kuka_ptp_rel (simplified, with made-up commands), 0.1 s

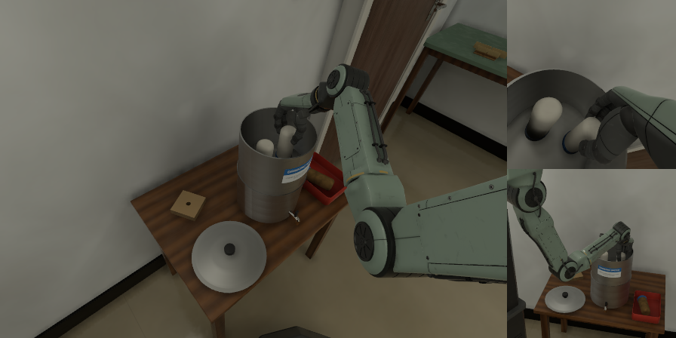R joints 11 16 91 18 -74 -28, 669 -38 911, 0 0 -100, 96 30 0, 40, tips 20 27 148, 31 85 150, 8 86 150, -14 51 67. Torso joints 744. Base. Camera 101 247 1434, 64 -21 -74, -23 -97 7

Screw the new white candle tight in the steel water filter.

PTP_REL {A1 -0.16, A2 -0.12, A3 0.19, A4 -0.52, A5 0.09, A6 1.01}
GRIP(26.0)
SET_thumb({thumb_x -1.4, thumb_y -15.5, thumb_z 4.5})
SET_index({index_x 1.5, index_y 8.5, index_z 2.5})
SET_middle({middle_x -0.4, middle_y 8.0, middle_z 2.5})
